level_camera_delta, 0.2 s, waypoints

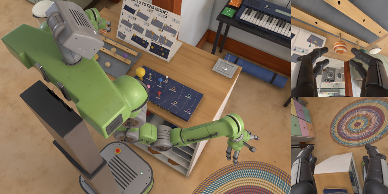R 397 1184 440, 42 91 -3, -68 29 -67, 126, tips 18 -74 147, 18 74 147, -18 74 147, -18 -74 147. L -318 1277 1302, 5 86 51, -99 0 10, 57, tips 18 37 147, 18 -37 147, -18 -36 147, -18 36 147. Base. Camera 2260, -3 85 52, 100 3 0

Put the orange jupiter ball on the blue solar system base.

R500500500500500500500 L501517514500500500498t500499500i500501500m500500500r500501500 B500500500
